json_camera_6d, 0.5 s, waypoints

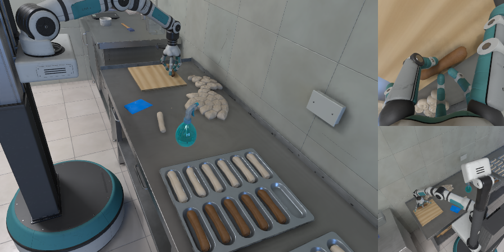R -109 -359 1640, -8 82 57, 95 -12 29, 32, tips 0 -24 147, 112 -36 130, 14 20 147, -14 20 147, -112 -37 129. Base. Camera 1467, 8 -81 -58
{"arm": {"position": [-0.109, -0.359, 1.640], "rotation": [-0.306, -0.565, 0.767, 0.949, -0.116, 0.293], "gripper": 0.032, "thumb": [0.000, -0.024, 0.147], "index": [0.112, -0.036, 0.130], "middle": [0.014, 0.020, 0.147], "ring": [-0.014, 0.020, 0.147], "little": [-0.112, -0.037, 0.129]}, "base": [0.000, 0.000, 0.000]}

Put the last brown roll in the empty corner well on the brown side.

{"arm": {"position": [-0.110, -0.352, 1.645], "rotation": [-0.307, -0.565, 0.766, 0.949, -0.118, 0.293], "gripper": 0.032, "thumb": [0.000, -0.023, 0.147], "index": [0.114, -0.037, 0.128], "middle": [0.014, 0.020, 0.147], "ring": [-0.014, 0.019, 0.147], "little": [-0.112, -0.037, 0.130]}, "base": [0.000, 0.000, 0.000]}
